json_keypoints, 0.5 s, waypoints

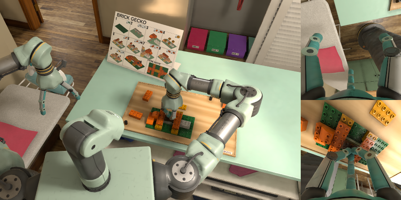R 458 -263 68, 0 0 -100, -36 -93 0, 0, tips 0 -7 147, 7 4 147, -7 4 148. L 450 218 235, 0 0 -100, 0 -100 0, 142, tips 0 82 147, 71 -41 147, -71 -41 147. Base. Camera -209 -106 970, 65 -6 -76, -7 -100 2
{"right": {"points": [457.7, -262.1, 187.8, 461.4, -253.2, 67.8, 454.1, -271.9, 67.8], "thumb": [0.0, -6.6, 147.5], "index": [7.3, 4.3, 147.5], "middle": [-6.6, 4.4, 147.8]}, "left": {"points": [450.7, 218.1, 354.7, 450.5, 137.2, 234.6, 450.5, 299.3, 234.8], "thumb": [0.0, 82.0, 146.6], "index": [71.1, -41.0, 146.5], "middle": [-71.1, -41.0, 146.5]}, "base": [0.0, 0.0, 0.000]}

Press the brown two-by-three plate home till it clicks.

{"right": {"points": [459.8, -258.2, 163.1, 463.2, -249.1, 43.1, 456.0, -267.8, 43.1], "thumb": [0.0, -0.8, 144.7], "index": [1.7, 0.4, 143.9], "middle": [-0.1, -0.4, 144.3]}, "left": {"points": [450.2, 218.5, 354.8, 450.0, 137.6, 234.8, 449.9, 299.7, 234.9]}}
